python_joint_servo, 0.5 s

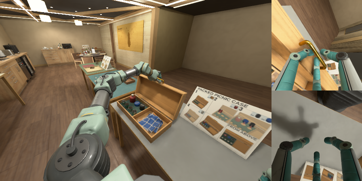R joints 94 32 -91 108 -122 110 140, 463 -118 968, -1 0 -100, 16 99 0, 48, tips 0 -32 147, 28 16 147, -28 16 147. L joints 95 65 -85 69 -110 51 -7, 696 544 1104, 82 0 -57, 57 0 82, 18, tips 0 20 146, 14 -8 147, -14 -8 146. Torso joints 357. Base. Head 53 29. Camera 81 74 1417, 52 69 -49, 80 -60 0
right.servo_j([1.644, 0.553, -1.586, 1.893, -2.122, 1.916, 2.449])
right.gripper.move(0.048)
right.move_thumb(0.000, -0.032, 0.147)
right.move_index(0.028, 0.016, 0.147)
right.move_middle(-0.028, 0.016, 0.147)
left.servo_j([1.650, 1.134, -1.481, 1.213, -1.921, 0.898, -0.129])
left.gripper.move(0.018)
left.move_thumb(0.000, 0.020, 0.146)
left.move_index(0.014, -0.008, 0.147)
left.move_middle(-0.014, -0.008, 0.146)
torso.move(0.357)
base.move(0.000, 0.000, 0.000)
head.move(0.923, 0.513)

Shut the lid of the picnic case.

right.servo_j([1.644, 0.554, -1.586, 1.894, -2.122, 1.916, 2.450])
left.servo_j([1.650, 1.133, -1.481, 1.213, -1.922, 0.897, -0.127])
left.gripper.move(0.001)
left.move_thumb(0.000, -0.007, 0.133)
left.move_index(-0.016, 0.009, 0.124)
left.move_middle(0.016, 0.009, 0.124)
head.move(0.922, 0.514)
